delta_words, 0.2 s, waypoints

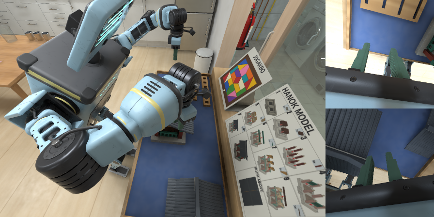R 54 462 318, 0 100 0, 47 0 -88, 25. L 72 473 811, 0 100 0, -12 0 -99, 39. Base. Camera 1506, -1 76 65, 100 1 0

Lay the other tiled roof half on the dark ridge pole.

R right 5 down 5 near 15 cw 9 open 2 L down 1 cw 1 B500500499
